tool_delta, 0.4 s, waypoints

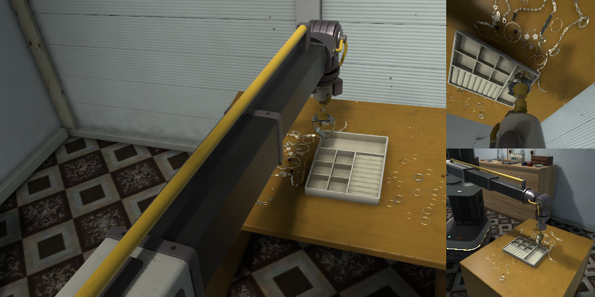R 147 603 856, 0 100 0, -41 0 91, 0. Camera 702, -8 61 79, 99 13 0

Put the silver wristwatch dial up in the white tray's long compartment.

R440468512500499494500
